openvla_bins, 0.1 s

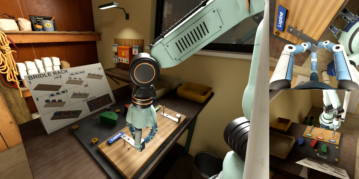R 20 176 422, -1 91 42, 73 29 -62, 23, tips 0 -18 145, 18 10 145, -18 10 146. Base. Camera 446, 0 -91 -41

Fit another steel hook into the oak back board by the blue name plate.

128 133 130 129 127 130 15 128 128 128 128 128 128 128 128 128 128 128 128
